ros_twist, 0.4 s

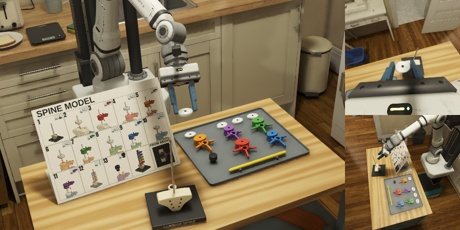R 672 66 1150, 68 -13 -73, -19 -98 -1, 42. Base. Camera 1768 -372 1893, -79 29 -54, 38 92 -6

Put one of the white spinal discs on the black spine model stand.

twist: {linear: {x: 0.064, y: -0.127, z: -0.038}, angular: {x: 0.00, y: 0.00, z: 0.00}}
gripper: {position: 0.032}
cmd_vel: {linear: {x: 0.000, y: 0.000}, angular: {z: 0.000}}
